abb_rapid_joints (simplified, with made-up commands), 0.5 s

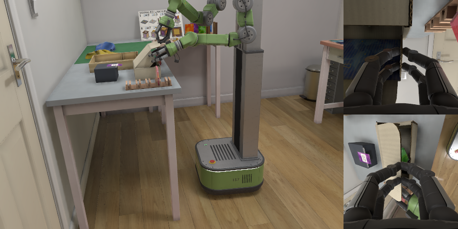R joints -44 -25 72 75 119 125 -11, 446 61 1091, 44 4 -90, -89 -8 -44, 0, tips 18 -3 146, 18 4 146, -18 6 146, -18 -6 146. L joints -8 -34 13 115 -18 -31 -55, 500 187 1018, 94 6 -34, -6 100 1, 0, tips 19 9 146, 18 -7 146, -18 -8 147, -18 8 146. Torso joints 840. Base. Camera 501 1908 1357, -5 -93 -38, -100 8 -6
T_ROB_R: MoveAbsJ [-44.2,-24.6,71.5,75.2,119.4,125.4,-11.1], v10, fine, tool0;
T_ROB_R: g_MoveTo 0.0;
T_ROB_R: Set_thumb [18.2,-3.2,146.1];
T_ROB_R: Set_index [18.4,3.9,146.2];
T_ROB_R: Set_middle [-18.4,6.2,146.3];
T_ROB_R: Set_ring [-18.4,-5.8,146.4];
T_ROB_L: MoveAbsJ [-8.3,-34.3,13.3,115.2,-18.1,-31.0,-55.1], v10, fine, tool0;
T_ROB_L: g_MoveTo 0.3;
T_ROB_L: Set_thumb [18.6,9.3,146.3];
T_ROB_L: Set_index [18.4,-7.0,146.5];
T_ROB_L: Set_middle [-18.4,-7.8,146.6];
T_ROB_L: Set_ring [-18.4,8.4,146.5];
Set_torso [840.3];
Set_base [0.0,0.0,0.0];

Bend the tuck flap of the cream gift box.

T_ROB_R: MoveAbsJ [-44.0,-24.3,71.2,74.8,119.7,125.2,-11.2], v10, fine, tool0;
T_ROB_R: Set_thumb [18.2,1.9,144.0];
T_ROB_R: Set_index [18.4,-3.0,142.7];
T_ROB_R: Set_middle [-18.4,-1.6,143.1];
T_ROB_R: Set_ring [-18.4,3.1,142.7];
T_ROB_L: MoveAbsJ [-8.9,-41.6,14.9,121.9,-17.7,-40.0,-53.3], v100, fine, tool0;
T_ROB_L: g_MoveTo 18.3;
T_ROB_L: Set_thumb [18.5,18.2,146.2];
T_ROB_L: Set_index [18.4,-17.4,146.4];
T_ROB_L: Set_middle [-18.4,-18.1,146.5];
T_ROB_L: Set_ring [-18.4,17.5,146.3];
Set_base [0.0,-0.1,0.0];
